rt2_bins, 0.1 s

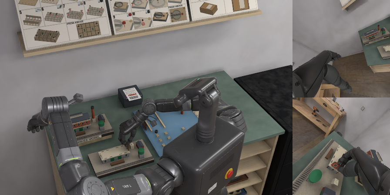R 482 -64 88, 3 12 -99, 35 93 12, 0, tips 15 41 124, 24 55 125, 6 54 126, -10 41 57, -21 38 54. L 382 396 501, 0 0 -100, -100 0 0, 96, tips 15 12 123, 21 -106 124, 4 -106 125, -13 -107 122, -28 -104 102. Base. Camera -587 888 1454, 56 -57 -60, -71 -71 1

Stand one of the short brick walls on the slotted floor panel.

0 128 128 127 128 128 128 255 128 128 128 128 128 128 128 128 128 128 128 128 128 128 128 128 128 128 128 128 128 0 128 128 128 128 128 128 128 128 128 128 128 128 128 128 128 128 128 128
